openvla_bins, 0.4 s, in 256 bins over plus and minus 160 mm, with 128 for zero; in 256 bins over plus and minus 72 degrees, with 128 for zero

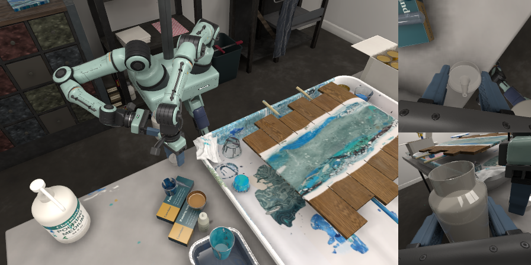R -135 -23 1090, 98 21 6, -11 73 -68, 65. L -89 96 1038, 5 68 73, -73 -48 49, 49. Camera 853, -4 -68 -73

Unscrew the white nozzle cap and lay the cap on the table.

128 128 128 128 128 128 167 128 134 134 128 128 128 184
